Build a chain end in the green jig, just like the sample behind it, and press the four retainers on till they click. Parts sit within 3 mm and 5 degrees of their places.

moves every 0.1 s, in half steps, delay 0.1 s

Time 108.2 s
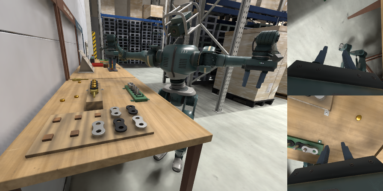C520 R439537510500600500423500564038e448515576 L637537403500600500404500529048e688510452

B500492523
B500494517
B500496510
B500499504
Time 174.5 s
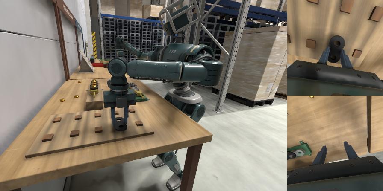C520 R448538554500600500473500596055e495515603 L481566357499600500594501534034e556514358

L507456556
L508468579501502498500
L507482594
L508488601
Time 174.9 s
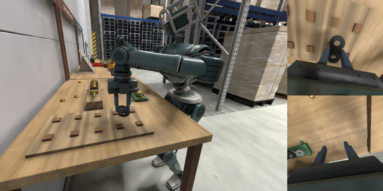C520 R448538554500600500473500596055e495515603 L482559371500600500594500533034e556512358

L508486601
L509486599
L509488599
L509488599
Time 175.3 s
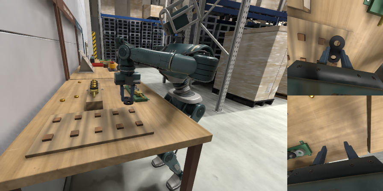C520 R448538554500600500473500596055e495515603 L485556396499600500594501533034e550511360

L508486601501500498500e458486520
L508486601
L509488599
L509488599500502500500
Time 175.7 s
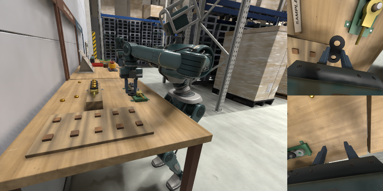C520 R448538554500600500473500596055e495515603 L487554418500600500594500533034e540509366

L509488599
L509488599
L509486599501500498500
L507486598
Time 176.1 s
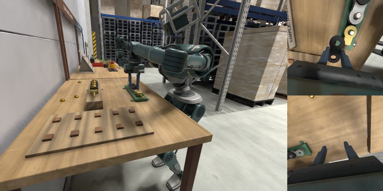C520 R448538554500600500473500596055e495515603 L489551437500600500595500532034e530507373

L508490596
L508506583
L505520564
L504528535
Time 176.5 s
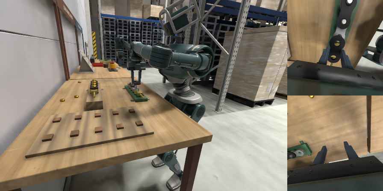C520 R448538554500600500473500596055e495515603 L491552458500600500595499532034e517506389

L501528512
L499518502
hold
hold
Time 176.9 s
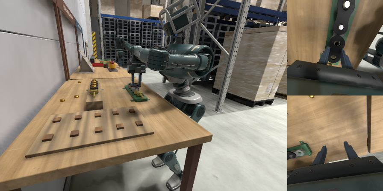C520 R448538554500600500473500596055e495515603 L491556460500600501595499532034e516508389

hold
hold
L503506495
L507512490499500502500
L506514492
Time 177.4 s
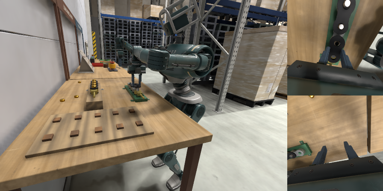C520 R448538554500600500473500596055e495515603 L491557459500600501595500532034e516508389

L502514496
L500514500
L500514500
L500514500
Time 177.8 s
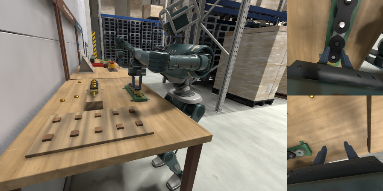C520 R448538554500600500473500596055e495515603 L492561458500600500595500532034e517510388

L500514500
L500510500
hold
hold
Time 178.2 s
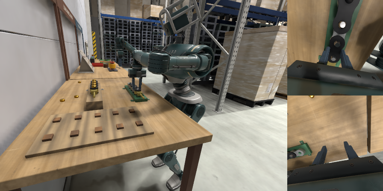C520 R448538554500600500473500596055e495515603 L492562458499600500595501532034e517511388

R490502484499498502487 L500504500500500500514
R476502467498496504500 L500502500
R461504447498494508500 L500484500
R452504433498494510500 L501462498
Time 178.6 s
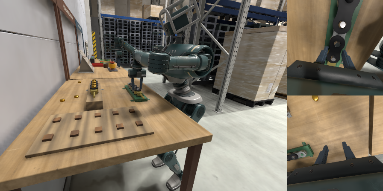C520 R444538549498600499471501596042e493513602 L492562458499600500595501532048e517511388

R445504424497492512500 L508448488501498498500
R441506418494490513500 L514446474501492498500
R438506414494490513500e450456455 L523462460500480500500
R438506414494490513500e451454449 L527480451498470499500
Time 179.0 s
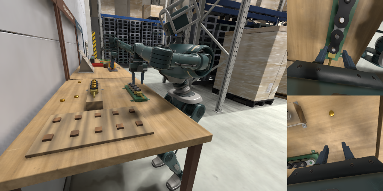C520 R430540530489599495463500593042e479502592 L495551453499600500592500539048e521505383

R439504412494490513500 L533490443498466499500
R441506413494492513500 L537490435500464500500
R442506411493492515500 L540490433500464500500
R445508410493490515500 L540490433498464499500
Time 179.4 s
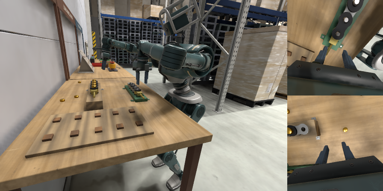C520 R417542511481598490457500590042e468495579 L502549439499600500578501563048e533504371

R445510410493488515500 L540490433499464497500
R447510409493490515500 L538490432501464498500
R448510408491490514500 L538490432500464500500
R451510407492490512500e472492427 L540490433500466500500
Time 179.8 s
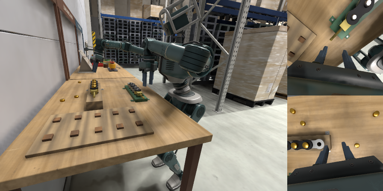C520 R405544491473595484450500587042e460494564 L511546424500600500558500582048e550504361

R455514406492490512500 L539490434498466499500
R458514405492490512500 L537490434498464499500
R461518404493492510500 L537490434500464500500
R463518404493492510500 L538488432501464498500
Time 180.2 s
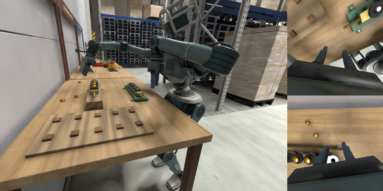C520 R397547473468592478444500583042e455494551 L518544411500600500537501593048e564505356

R468520403492490512500 L540490433501464498500
R470522402492490512500 L539490434500466500500
R475524402492492512500 L537490434498466499500
R477524401490492511500 L538490432498464499500
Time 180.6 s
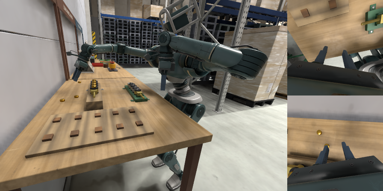C520 R389553449462587470438500579042e452500528 L528542394500600500507500600048e588507354

R476524400490490511500 L538490432500464500500
R476526405492490512500 L537490434500464500500
R482532421493492510500 L538490432498464499500
R486538440494494508500 L538490432498466499500
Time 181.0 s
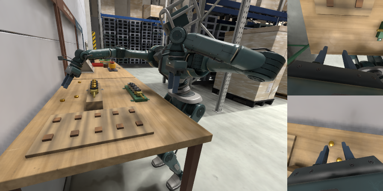C520 R385560429458583462433500574042e456508507 L536540379500600500479500598048e604509357

R489536466 L539490434500466500500
R495532487 L539490434500464500500
R497518497 L537490434500464500500
L536490437500466500500
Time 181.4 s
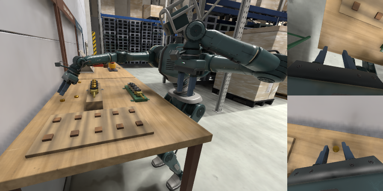C520 R383566424457581460432499573042e459514500 L545537364500600500453500588048e615510361

L526494453498470499500
L517498468498474499500
L514502475500486500500
L513506477500496500500
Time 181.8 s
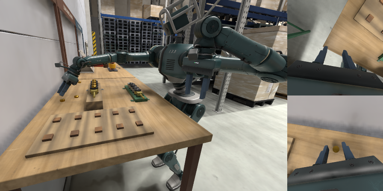C520 R383566424457581460432500573042e459514500 L549536356500600500438500579048e618510363

L509506485
hold
hold
hold
hold
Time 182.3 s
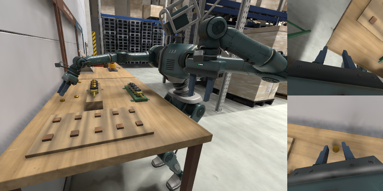C520 R383566424457581460432499573042e459514500 L551537353500600500438500578048e620510364

R504512500498500499500
R506524501
R504530500
R503528499
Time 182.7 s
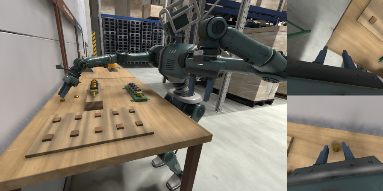C520 R384570424457581460432500573042e458515501 L551537354500600500438500578048e619510364

R502524501
R500520500
R500512500
hold
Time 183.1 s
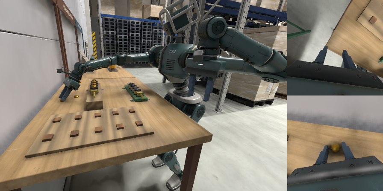C520 R384575424457581460432500573042e459518500 L551537354500600500438500578048e619510364

hold
R500500500500500500460
R500500500500500500460
R500500500500500500460
R500500500500500500467
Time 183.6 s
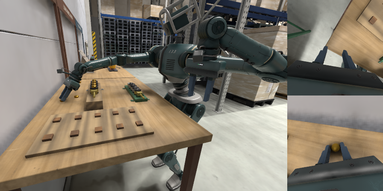C520 R384574424457581460432500573026e459518500 L551537354500600500438500578048e619510364

hold
R500500500
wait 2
R500480500
R502456501
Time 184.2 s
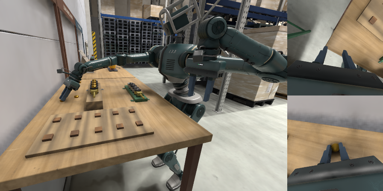C520 R384573424457581460432500573025e459517501 L551537354500600500438500578048e619510364

R507432503
R515416505
R535410510
R552418515500496500500
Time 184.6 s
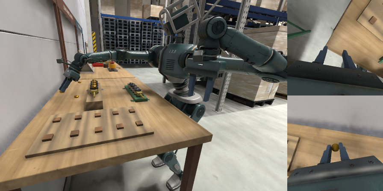C520 R388556425457581460432500573025e456506509 L551537353500600500438500578048e619510364

R559440516501486498500e490446564
R561464515501476498500
R564480514501468498500
R568488516500464500500
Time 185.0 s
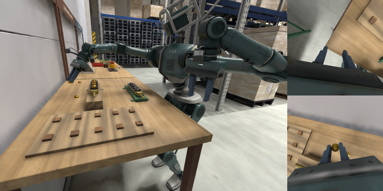C520 R402546429464581454421500561025e453497522 L551537353500600500438500578048e619510364

R582494518500464500500
R595502522501464498500
R605504527501464498500
R606504527500464500500
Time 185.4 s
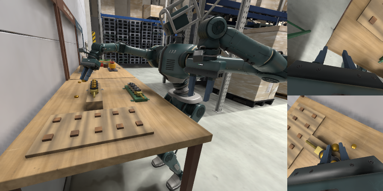C520 R422545433478581446407500538025e453497536 L551537354500600500438500578048e619510364

R608504528500462500500
R608504528501462498500e504502544
R608504528501464498500e506498540
R608504528500464500500e505500536
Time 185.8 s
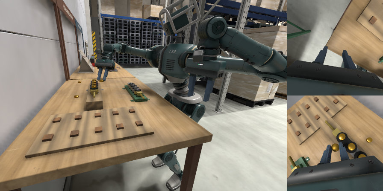C520 R443546439492581442401500515025e453497545 L551537354500600500438500578048e619510364

R608504528500464500500e504504529
R608504528501464498500e504504520
R610506529501464498500e503504517 L500500500
R609504531500464500500e503504512
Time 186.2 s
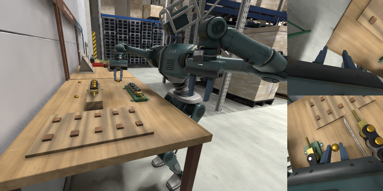C520 R470547446509581442401500484025e455497552 L551537354500600500438500578048e619510364

R605504531500464500500e501504507
R596506527501464498500e498504499 Le496506498
R574518521501472498500
R551530515500484500500
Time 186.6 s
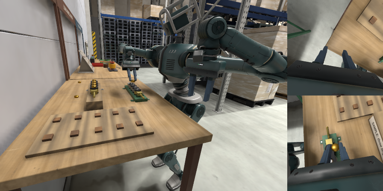C520 R489548451522581445407500462025e455498553 L551537354500600500438500578048e619511364

R527534508500492500500
R510532502
R503520499
hold
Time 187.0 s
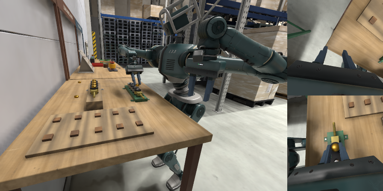C520 R494554453525581447410500457025e454501552 L551537354500600500438500578048e619511364

hold
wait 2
R503510499
R507518499
R504520500
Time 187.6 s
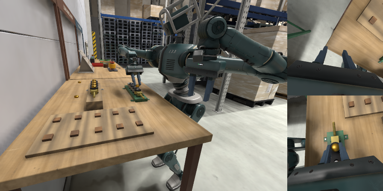C520 R495555452525581447410500457025e454502551 L551537354500600500438500578048e619511364

R500516500
R500514500
R500514500
hold
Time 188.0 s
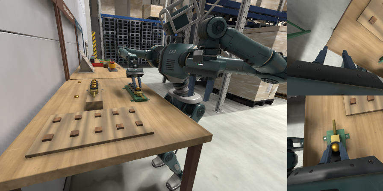C520 R495559452525581447410500457025e454504551 L551537354500600500438500578048e619511364

R500508500502502501500
hold
R500508500502500501500
R500508500502500501517
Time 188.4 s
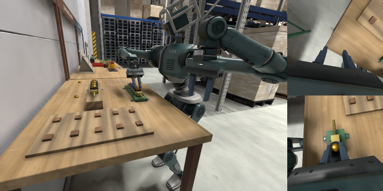C520 R495559452525581446409500458025e454504551 L551537354500600500438500578048e619511364

hold
hold
hold
R500494500
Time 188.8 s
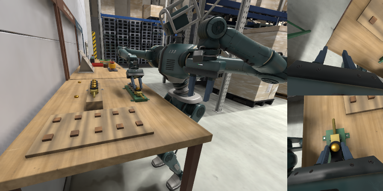C520 R495561452525581447409500458042e453504550 L551537354500600500438500578048e619511364

R500478500
R496460498
R479444497e506472511
R460436495500502500500e508470515
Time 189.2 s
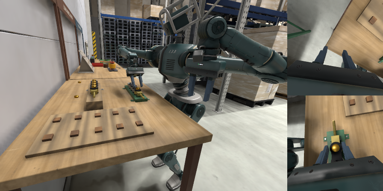C520 R495556452525581447409500458042e454502551 L551537354500600500438500578048e619511364

R452454493504514502500e507474510
R449480492508526502500e504476502
R432494490510532502500
R413500488510536502500
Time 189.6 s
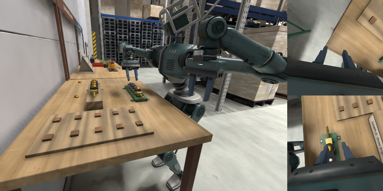C520 R483546451517583447405500470042e455495552 L551537354500600500438500578048e619511364

R405502487510536502500
R402502488510534502500
R404500488510534502500
R404500488511536501500
